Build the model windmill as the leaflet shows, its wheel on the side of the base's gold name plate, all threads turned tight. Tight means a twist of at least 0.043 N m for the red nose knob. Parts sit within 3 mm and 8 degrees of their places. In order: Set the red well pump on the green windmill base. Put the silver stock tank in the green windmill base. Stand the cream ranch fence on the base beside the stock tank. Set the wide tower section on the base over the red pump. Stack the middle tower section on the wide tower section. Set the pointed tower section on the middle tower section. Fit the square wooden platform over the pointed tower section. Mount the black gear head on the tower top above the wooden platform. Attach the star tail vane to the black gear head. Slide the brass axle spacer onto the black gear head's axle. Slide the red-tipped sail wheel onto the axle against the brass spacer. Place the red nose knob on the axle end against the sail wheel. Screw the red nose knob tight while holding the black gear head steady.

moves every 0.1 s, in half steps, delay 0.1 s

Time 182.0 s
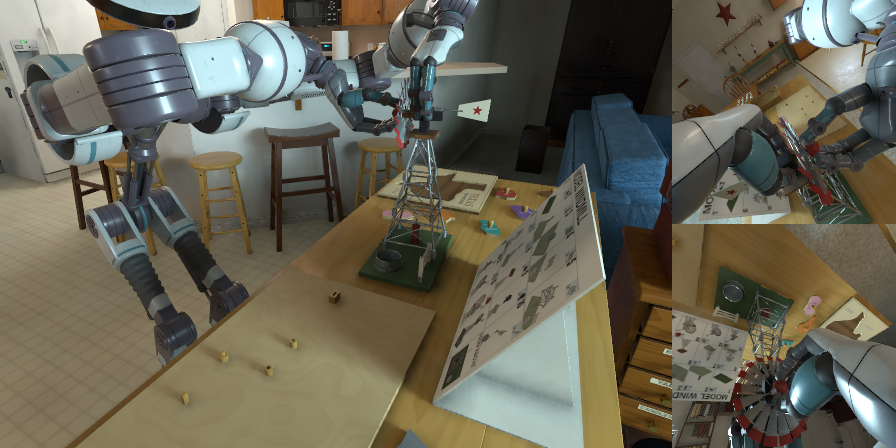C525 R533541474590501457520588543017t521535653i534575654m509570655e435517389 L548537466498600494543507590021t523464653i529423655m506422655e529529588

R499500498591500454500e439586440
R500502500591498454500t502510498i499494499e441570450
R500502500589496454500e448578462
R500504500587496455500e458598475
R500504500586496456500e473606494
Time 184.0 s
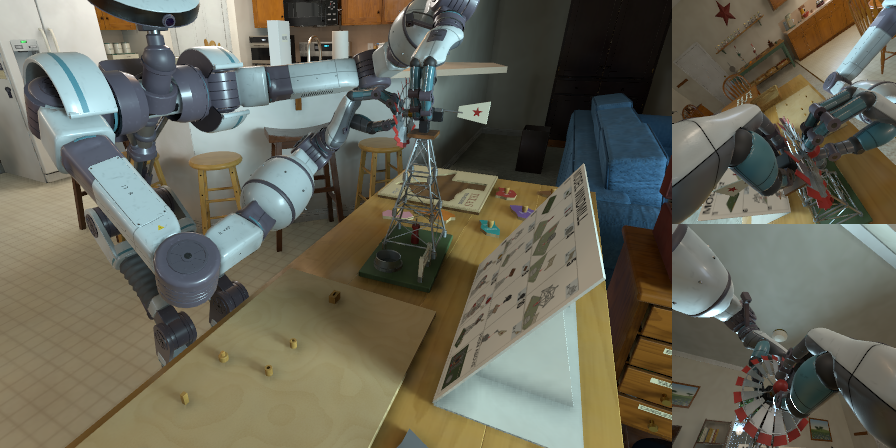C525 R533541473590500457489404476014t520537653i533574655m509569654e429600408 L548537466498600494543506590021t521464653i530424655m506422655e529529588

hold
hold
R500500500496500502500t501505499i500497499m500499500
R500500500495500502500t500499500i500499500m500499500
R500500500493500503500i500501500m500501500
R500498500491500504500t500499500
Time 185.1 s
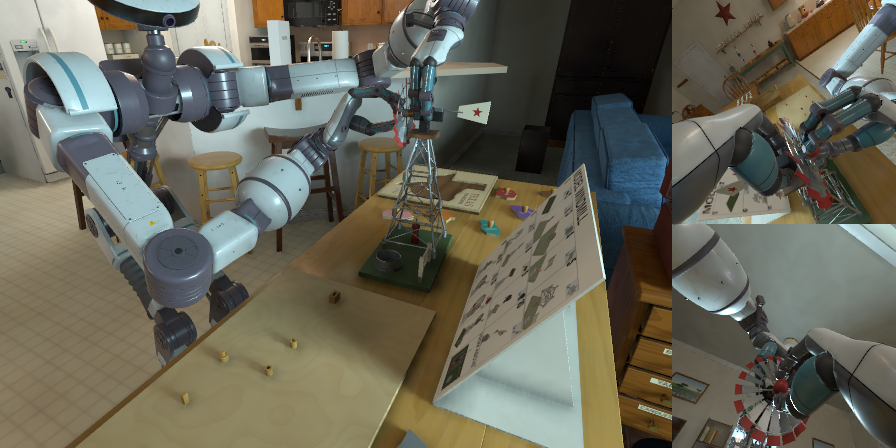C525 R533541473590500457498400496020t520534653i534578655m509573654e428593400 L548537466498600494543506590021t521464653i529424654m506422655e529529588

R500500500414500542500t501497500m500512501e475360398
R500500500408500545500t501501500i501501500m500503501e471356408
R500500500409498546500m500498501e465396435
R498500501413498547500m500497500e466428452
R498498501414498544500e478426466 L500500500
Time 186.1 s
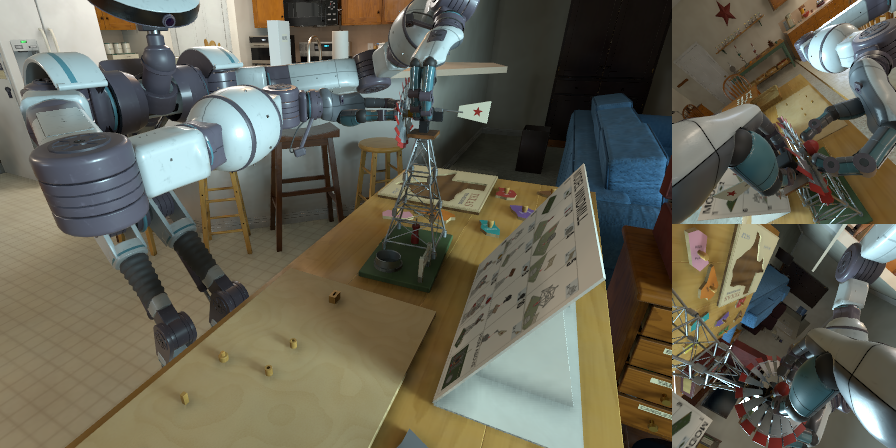C525 R533541473590498457543511590035t522530653i534586654m509586655e421541374 L548537466498600494543506590021t523464653i529423654m506422655e529529588

R501500502407502547500e559438550
R500502504404502551500e566418565
R502502504404502551500 Lt501484496
R501498502407504547500
R498502501421504539500
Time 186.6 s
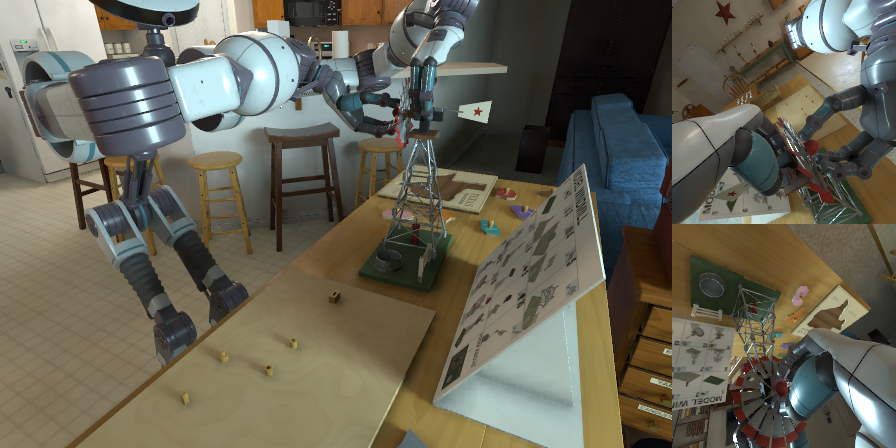C525 R533541474591499459521587544035t522530653i534586654m509586655e434516387 L548537466498600494543506590021t523464653i529423654m506423655e529528588

R500500500443504529500
R501502497470504517500
R501500497492504506500
hold
hold
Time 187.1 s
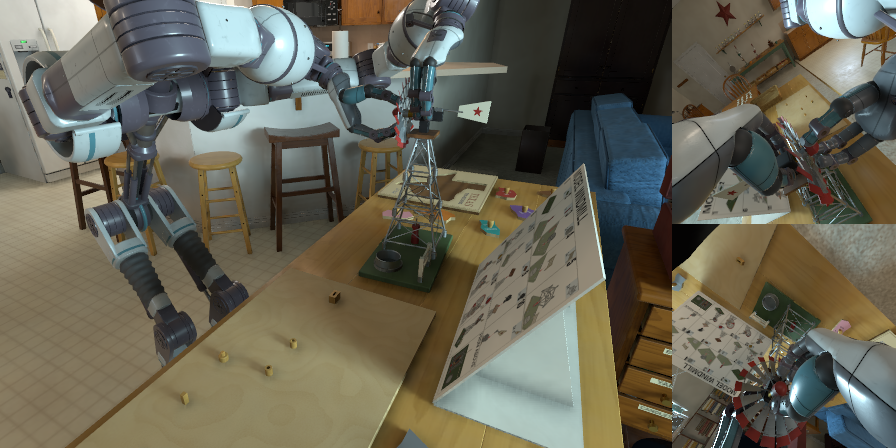C525 R533541474591500458500600501035t522530653i534586654m509586655e440499401 L548537466498600494543506590021t522464653i529423654m506422655e529528588

R501500502
Rt500504500i500497500m500496500
Rt500505500i500495500m500495500
R500502500502500499500t500505500m500495500
R500502500504500498500t500505500i500495500m500495500
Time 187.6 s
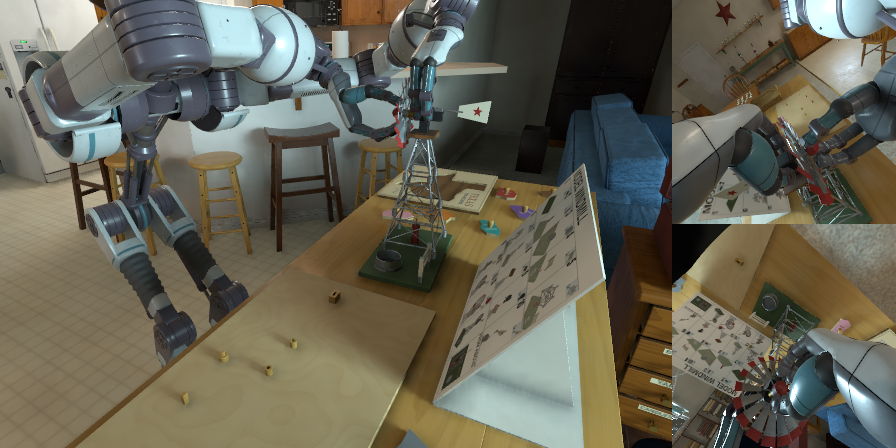C525 R533541474590500457501600502030t522533653i534583654m509583655e441499402 L548537466498600494543506590021t522464653i529423654m506422655e529528589

R500500500504500498500t500499500i500495500m500495500
R502500499504500498500i500495500m500495500
R502502499505500498500i500495500m500495500
R502500499507500497500i500495500m500495500
R500500500513500494500i500495500m500495500
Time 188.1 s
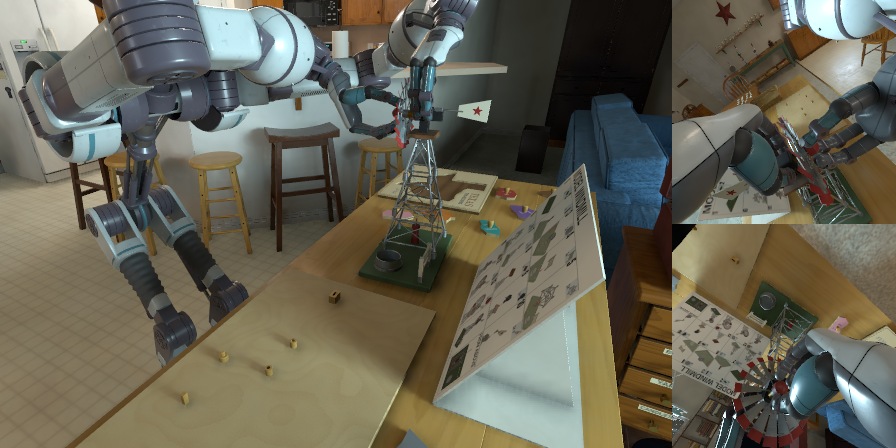C525 R533541474590500457502600505022t522533654i534576655m509576655e440500400 L548537466498600494543506590021t522464653i529423654m506422655e529528589

R500498500518500490500i500495500m500495500
R500498500532500484500i499500500m500495500
R500500500549500477500m500494500
R499500498565500469500t500504499i499498499m500499499
R499498498581498460500t500508499i500495499m500499499
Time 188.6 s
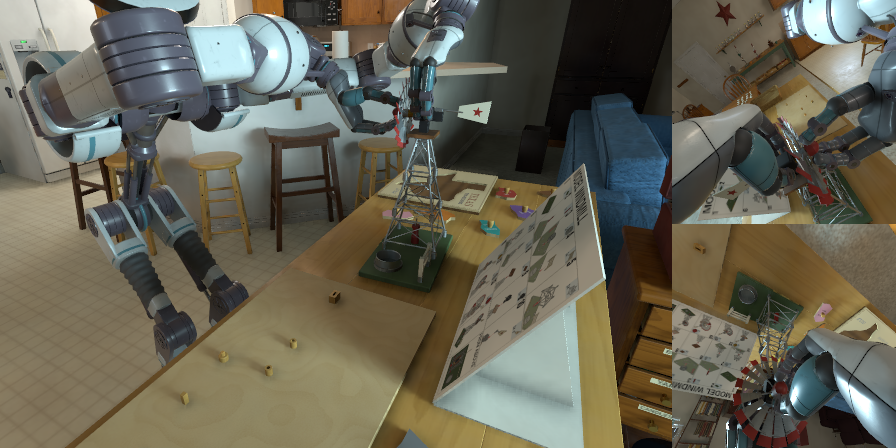C525 R533541474590501456514594530018t521532654i534573655m509569655e437510393 L548537466498600494543506590021t522464653i529423654m506422655e529528589

R501498497589498454500t501512498i500494499m500498498e445632430
R500500496591498454500t501512498i499494499m499496498e439592440
R499500498589498454500i499494498e437564445
R500500500587498455500t502510498e447572460
R500502500587496455500m500496498e459596476
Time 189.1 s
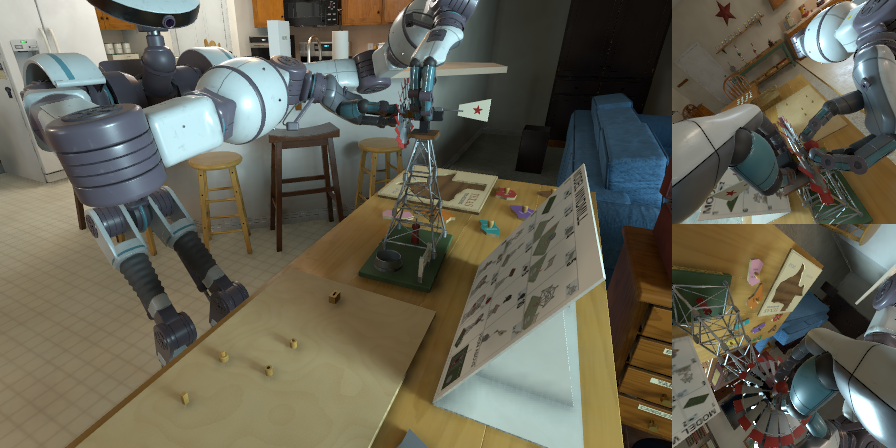C525 R533541473590501455541535584015t520535653i534572655m509569654e424536377 L548537466498600494542506590021t522464653i529423654m506422655e529529588

R500502500587496455500t503510498i498494498e473606492
R499502498587498455500e484608507
R500504500586500456500e497598519
R500504500585500454500e514578531
R501504502588500453500e530566544
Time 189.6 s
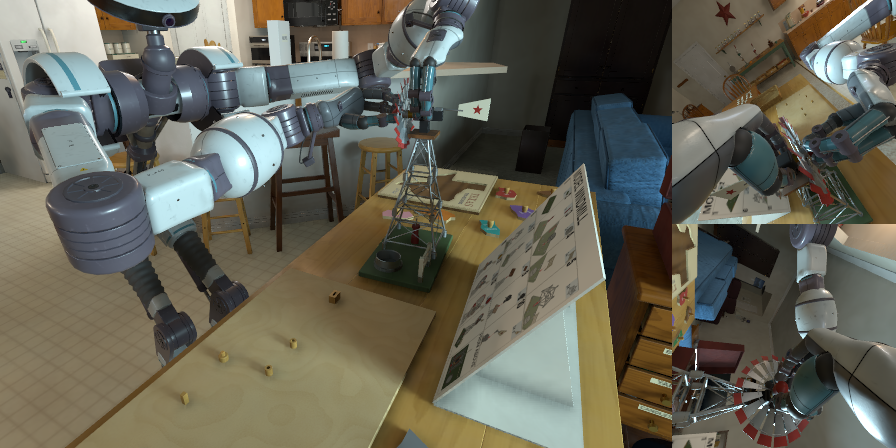C525 R533540473590502457538449577014t521535653i534572655m509568654e419560376 L548537466498600494543506590021t522464653i529423654m506422655e529529588

R501504502592500451500e536598567
R501502502595500452500e535638594
R501504502597502451500e533648615
R501504502582504458500
R501504502563504468500e524580594
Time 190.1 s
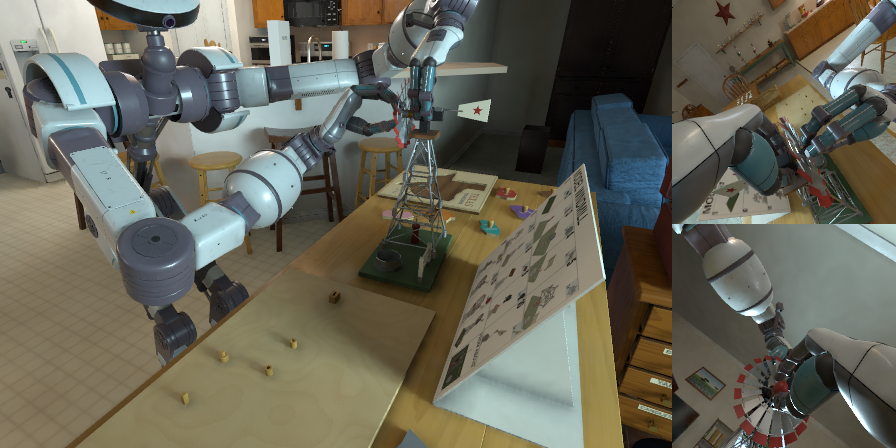C525 R533541473591501459505400507014t521535653i534572655m509568654e426588395 L548537466498600494543506590021t521464653i529423654m506422655e529529588

R501502502537502479500
R500502500516502491500
R500502500 Lt502484496m500506498
hold
Rt502508498m500497499
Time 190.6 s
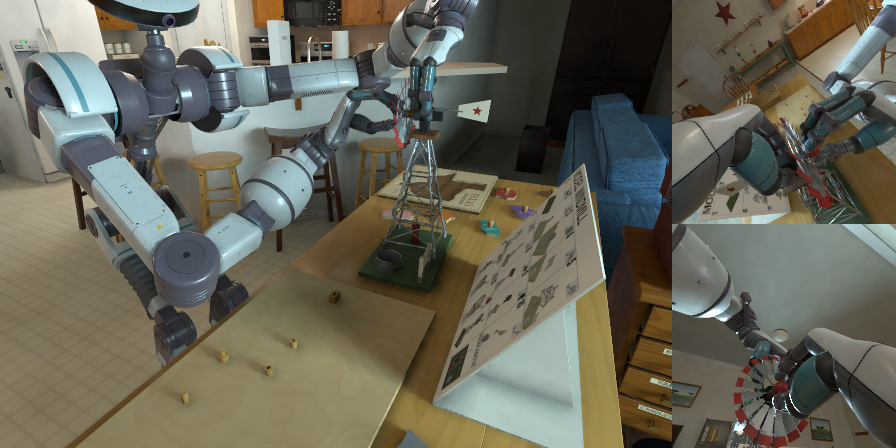C525 R533541473591500458489403476014t521535653i534572655m509568654e429599408 L548537466498600494543506590021t521464653i529423654m506422655e529529588

R501502502498500501500t501504499i499497499m500499499
R501502502495500502500t500499500i500501500m500500499
R500500500493500503500m500501500
R500500500493500503500t500499500
R501500502489500505500t500499500i500500499m500501500
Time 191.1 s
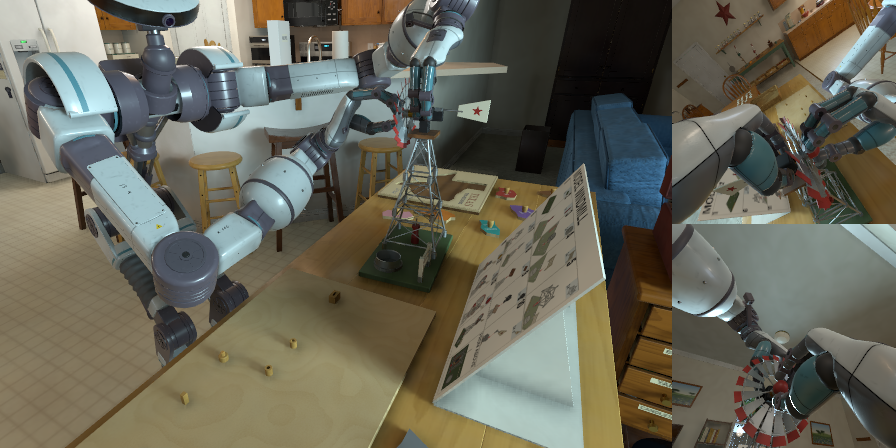C525 R533541473590500457490403480017t521534653i534574656m509570654e429599407 L548537466498600494543506590021t521464653i529423654m506422655e529529588

R501500502482500508500t500498500i500501500m500502500e497478473
R500500500470500515500t500495500i499506500m500507500
R500500500455500522500t500493500i500512499m500515499e485442437
R500498500435500531500t500494500i499512499m500518499e479404413
R500500500415500541500t500497500i500507500m500512500e473370398
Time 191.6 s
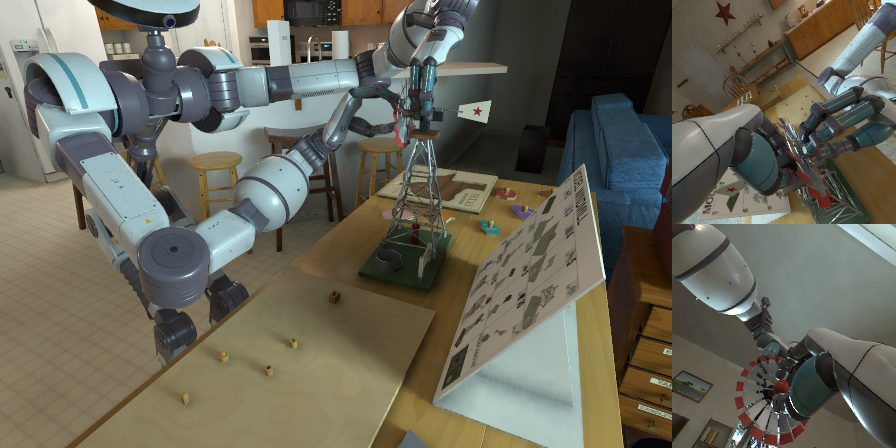C525 R533541473590500457501400503028t521530653i533580655m509577654e427591398 L548537466498600494543506590021t521464653i529423654m506422655e529529588

R500500500406498545500t500501500i500501500m500503501
R498500501409498546500t500502500m500498501e462388423
R497500499411498546500t500503500m500497500e463420446
R498500501414498544500e478424464
R500498500416498543500e491410474
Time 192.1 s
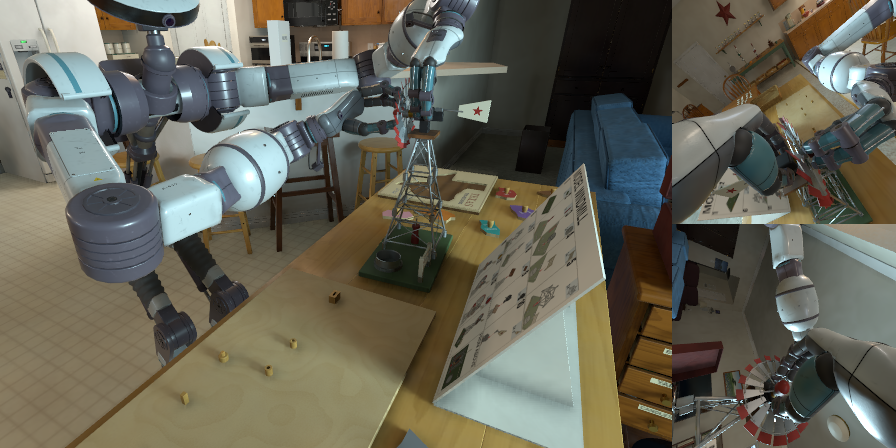C525 R533541473590499456535440572037t521529653i534586654m509587655e420562377 L548537466498600494543506590021t521464653i529423654m506422655e529529588

R501498502416498543500e506394489
R501498502416500543500e518390501
R498498501415500546500e525394513
R500500500413500547500e540412531
R501500502409500546500e556436548
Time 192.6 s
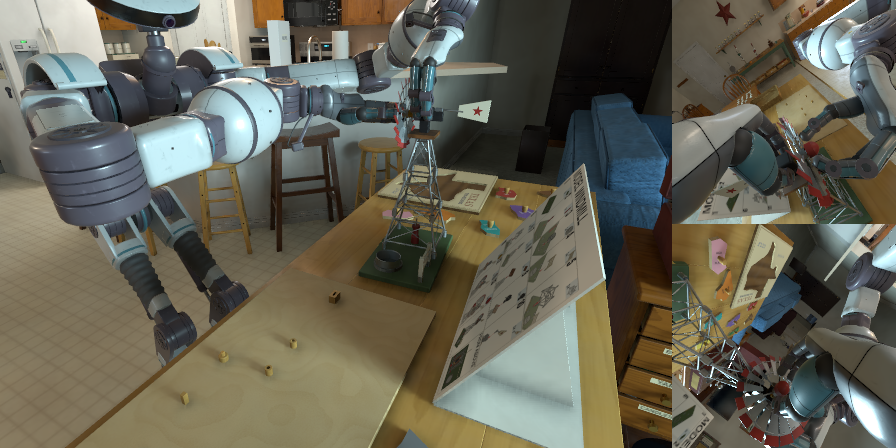C525 R533541473590498457542523588035t521530653i534586654m509586654e422537375 L548537466498600494543506590021t521464653i529423654m506422655e529529588

R502504504406502550500e567432563 Lt503483496i500510498
R502500504403502549500
R499502503403504549500
R498500501415504541500
R500500500437504532500
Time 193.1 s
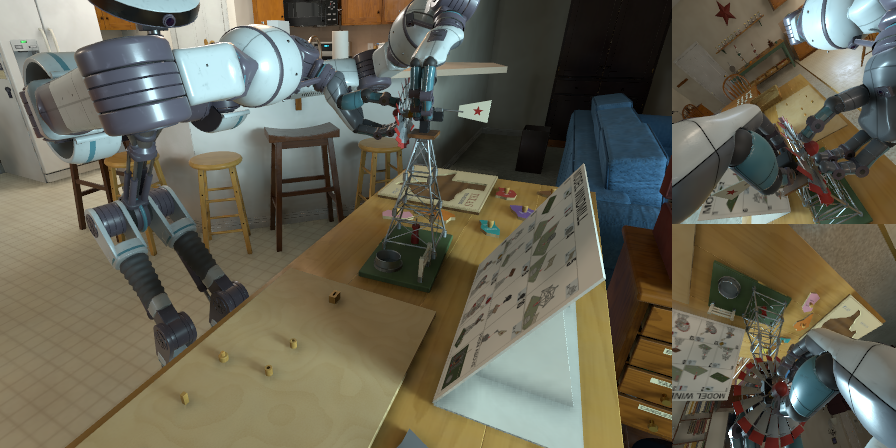C525 R533541474591499459516593532035t521530653i534586654m509586654e436511391 L548537466498600494543506590021t522463653i529422655m506422655e529528588

R503502497463506521500
hold
hold
R500500500
R500500500500500500500t500501500
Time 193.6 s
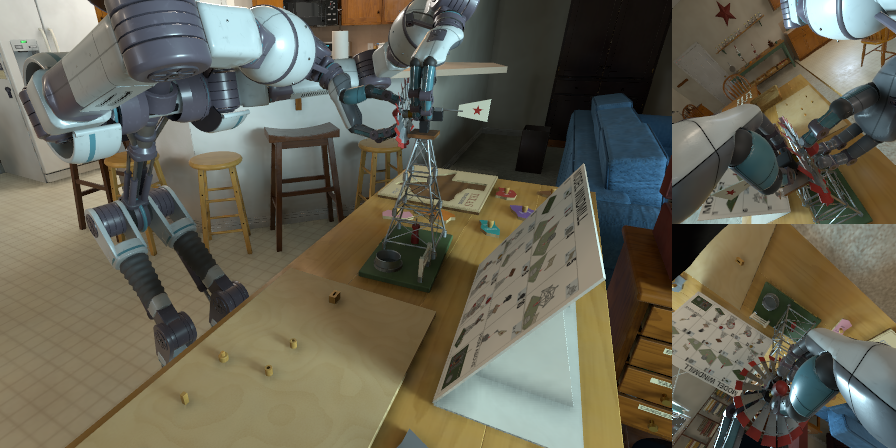C525 R533541473590500457501600501035t521530653i534586654m509586654e440499402 L548537466498600494543506590021t522463653i529422655m506422655e529529588

Rt500505500i500496500m500496500
R500500500502500499500m500495500 Lt501485495i500511496
Rt500505500i500496500
R500500500504500498500t500505500i500495500m500495500
R500502500504500498500t500500499m500495500
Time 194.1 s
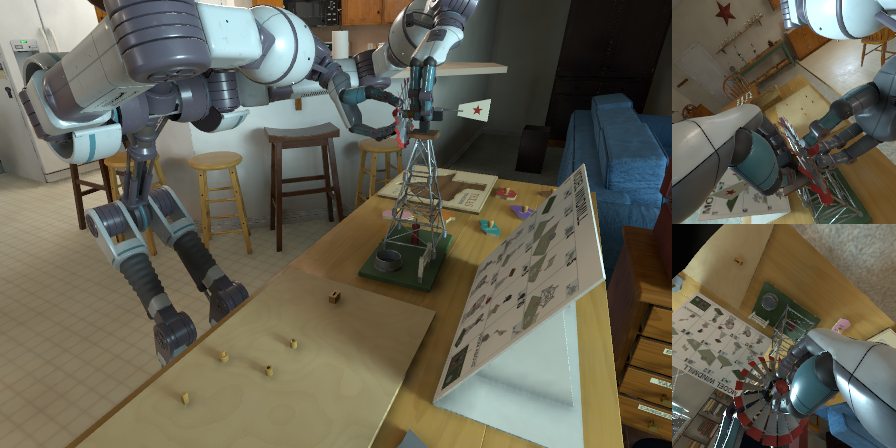C525 R533541474590500457501600502026t521535654i534582654m509581654e440499401 L548537466498600494543506590021t522464653i529423655m506423655e529529588

R500502500504500498500i500495500m500495500
R502502499505500498500t500499500i500495500m500495500
R502500499507500497500i500495500m500495500
R500500500513500494500t500499500i500495500m500495500
R500500500522500490500i500495500m500495500
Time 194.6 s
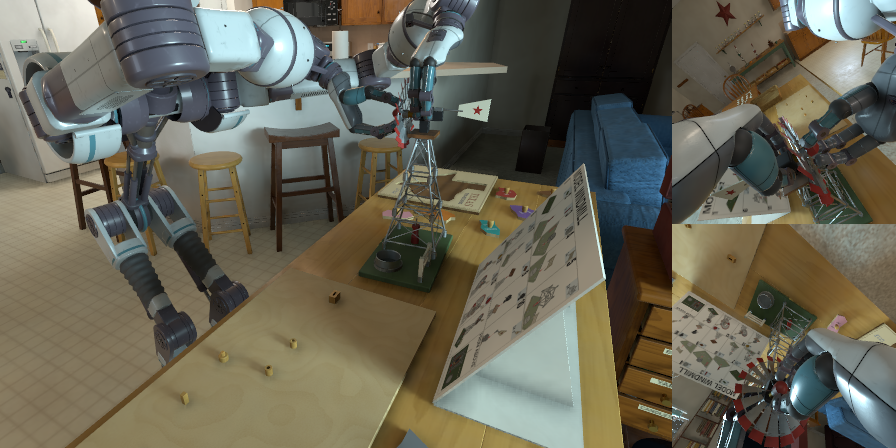C525 R533541474590500457504600508020t521533654i534574655m509574654e440501400 L548537466498600494543506590021t522464653i529423654m506423655e529529588

R500498500536500482500i500500499m500495500
R500498500552500475500t501501500i500501500m500495500
R500498500570498465500t501502500i500499500m500500499
R499500498583498459500t501506499i499496500m500499499
R500500496589498454500t501509498i499494498m500498498e441622430
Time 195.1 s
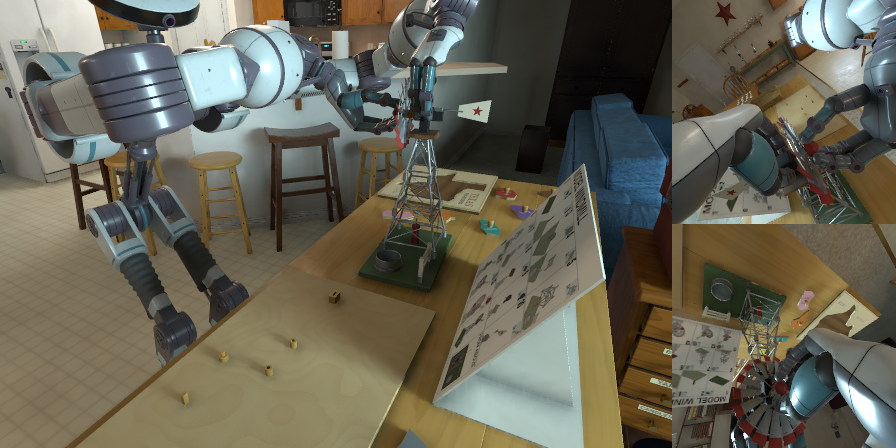C525 R534541474590501456524582551018t521533653i534573655m509569654e435517388 L548537466498600494543507590021t522464653i529423654m506423655e529529588

R500498496591500454500t501511498i499494498m500496498e436578439
R500498500589498454500e442564451
R499500503587496455500m499496498e452580464
R500502500587496455500e463596481
R499502498587498455500e473608494
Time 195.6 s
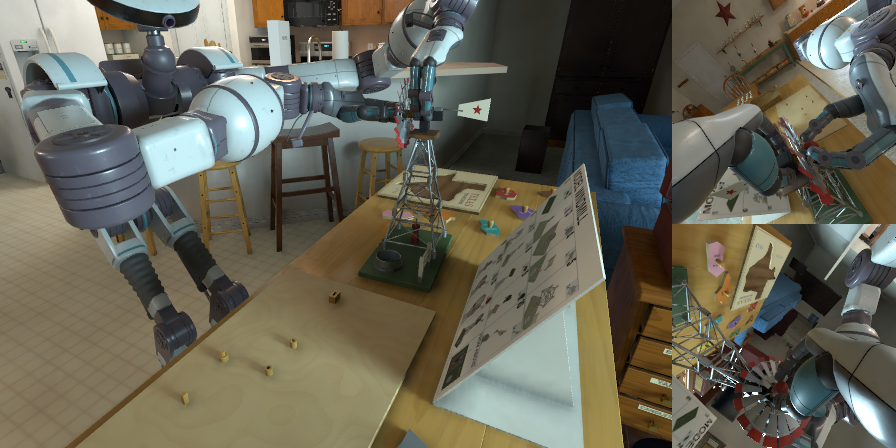C525 R534541474590502456544505590015t520535653i534572655m509569654e422541375 L548537466498600494543506590021t522464653i529423654m506423655e529529588

R499502498586498456500e485610511
R500502500585500454500e498600520
R500504500587500453500e516574532
R501504502590500452500e532568547
R501502502593500453500e536606572
